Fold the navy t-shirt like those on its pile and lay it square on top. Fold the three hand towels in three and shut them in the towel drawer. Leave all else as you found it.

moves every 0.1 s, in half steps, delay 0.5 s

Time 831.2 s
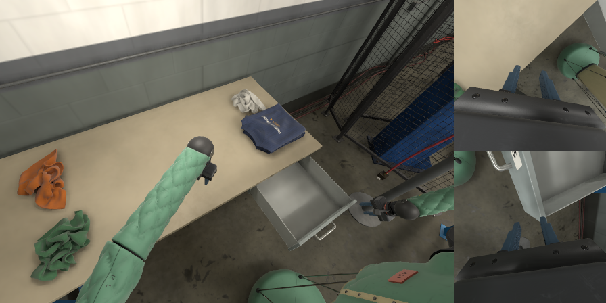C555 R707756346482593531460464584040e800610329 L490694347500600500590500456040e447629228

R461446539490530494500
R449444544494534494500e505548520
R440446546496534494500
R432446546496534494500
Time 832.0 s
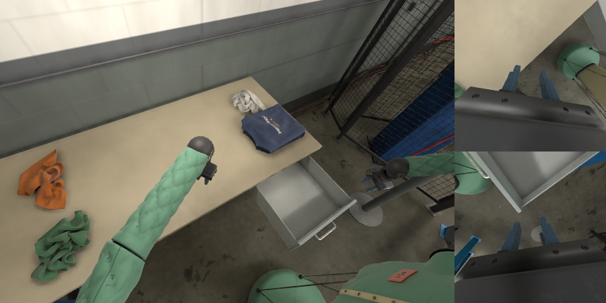C555 R704736366498600505482494598040e797601331 L490694347500600500590500456040e447629228

R421448529496534494500
R425450523496532496500
R426452515498530496500
R428452506498530494500
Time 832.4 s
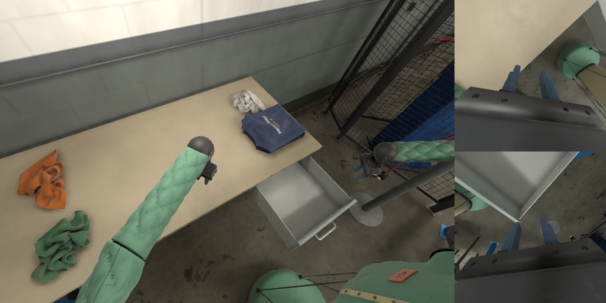C555 R687723378504600501510498599040e795617340 L490694347500600500590500456040e447629228

R422452501498528494500
R420452497498528494500e416584569
R420454493498526496500e408570567
R423458487498524496500
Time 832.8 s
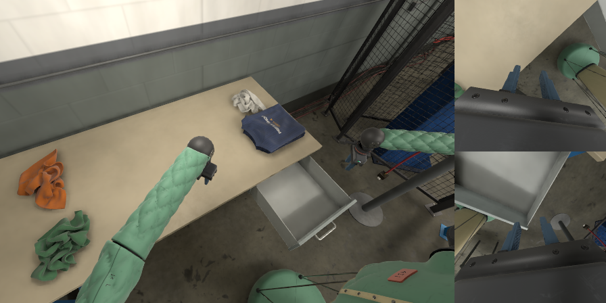C555 R670713385507600497534501594040e787636353 L490694347500600500590500456040e447629228

R431464484498522496500
R441468484498520496500e428530546
R451474484498516498500e443502540
R461478485498512498500e453484536
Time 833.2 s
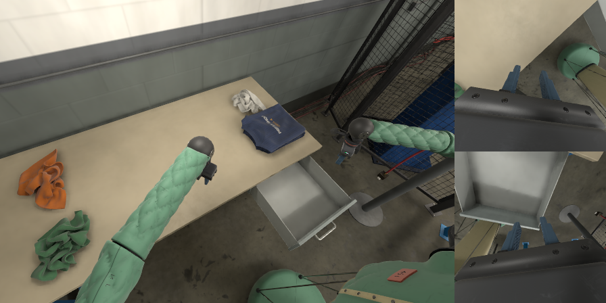C555 R654703386510599493553500585040e773653366 L490694347500600500590500456040e447629228

R472482489498508498500e463484529
R482486493500506500500e473490519
R490494494e482498511
R496496496e486502506
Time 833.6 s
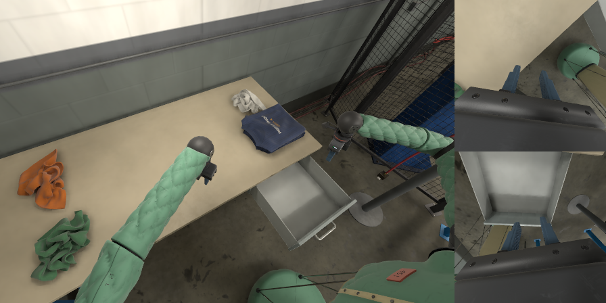C555 R639695384512599489567500574040e757662376 L490694347500600500590500456040e447629228

Re488502506
hold
hold
hold
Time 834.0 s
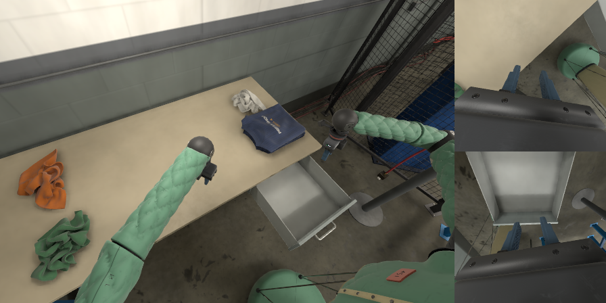C555 R633692382512599488572500569040e751658382 L490694347500600500590500456040e447629228

B503502500
B506504500
B510507500
B513509500
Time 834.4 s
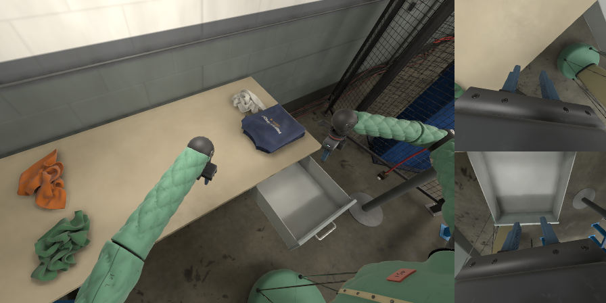C555 R632692382512599488572500569040e751657382 L490694347500600500590500456040e447629228

B517511500
B520513500
B523516500
B525517500
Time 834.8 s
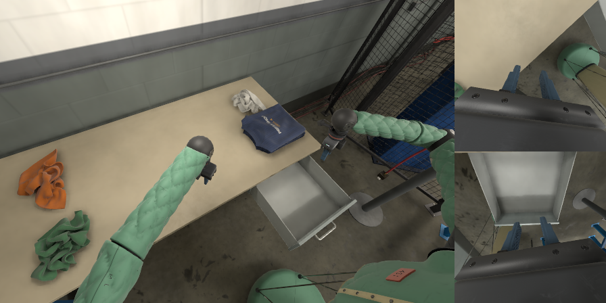C555 R631692382511599488572500569040e749657383 L489694347499600500590501456040e446629228

B528519500
B530520500
B532522500
B532522500
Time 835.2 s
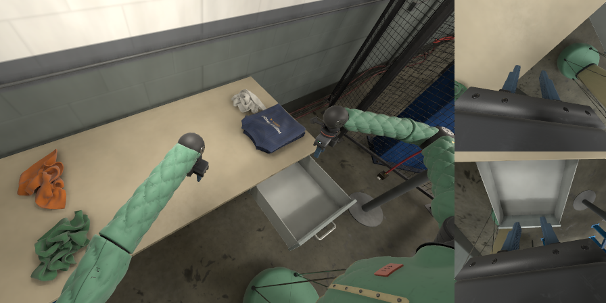C555 R623692386512599488572500569040e741657386 L481694350500600500590500456040e438629232

B535523500
B536523500
B536524500
B535524500
